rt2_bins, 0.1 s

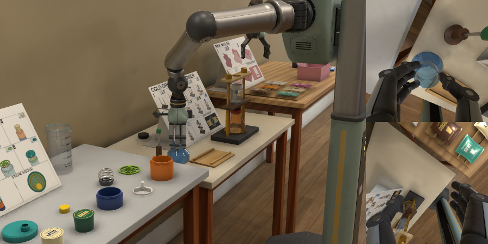R 450 -396 331, -1 0 -100, -79 -62 1, 100, tips 0 -59 145, 23 58 147, 0 58 147, -23 57 147. L 442 377 102, -1 1 -100, 43 -90 -1, 46, tips 0 32 145, 23 -23 146, 0 -31 147, -23 -21 145. Base. Camera -486 1948 732, 48 -83 -29, -87 -50 -1

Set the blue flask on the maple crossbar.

0 128 128 128 128 128 128 52 128 128 128 128 128 128 128 128 128 128 128 128 128 127 138 128 128 128 193 128 128 128 128 128 128 128 128 128 128 128 128 128 128 128
